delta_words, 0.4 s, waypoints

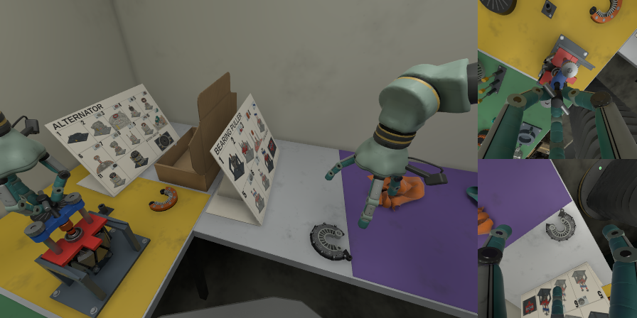R 286 362 328, 0 100 0, -99 0 -15, 142, tips 0 -82 147, 71 41 147, -71 41 147. L -376 309 264, 0 100 -1, 72 0 69, 16, tips 0 16 146, 12 -10 146, -12 -9 146. Base. Camera 1390, 0 62 79, 100 0 0

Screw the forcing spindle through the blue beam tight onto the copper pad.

R right 0 tipaway 0 L right 2 up 1 away 1 tipaway 0 open 33t500518501i519492500m480491500 B501500499
